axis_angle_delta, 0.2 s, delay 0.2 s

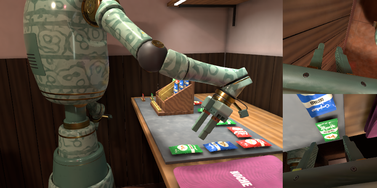R 183 -583 884, -48 32 -82, -55 -84 0, 57. L 205 230 646, 16 58 -80, -57 -61 -56, 26. Base. Camera -414 -1008 1179, 62 75 -22, 77 -64 -2

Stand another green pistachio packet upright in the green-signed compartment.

right position: 0.3 -0.2 -2.1; rotation: -0.61 -0.69 0.39 0.1; gripper: 7.0
left position: 0.0 0.0 0.0
base: 0.0 0.0 0.0
